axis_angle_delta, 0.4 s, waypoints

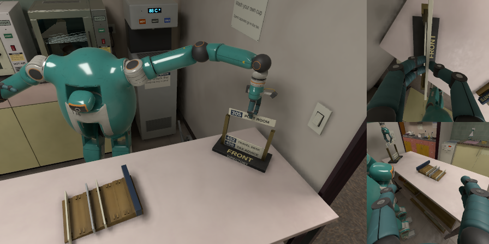R 276 -283 322, 41 86 -31, 91 -42 3, 126, tips 0 -75 146, 12 74 147, -12 74 147. L 208 774 249, 6 4 -100, 87 -49 3, 0, tips 0 8 144, 12 -10 146, -12 -10 146. Base. Camera 1062 475 842, -80 0 -61, -3 100 4

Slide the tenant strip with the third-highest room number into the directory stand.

right position: 0.0 0.0 0.0
left position: -0.6 0.4 -0.1; rotation: 0.48 0.52 -0.71 0.7; gripper: 0.0; thumb: 0.0 -1.7 -0.9; index: 0.0 1.9 -0.9; middle: 0.0 1.8 -0.9
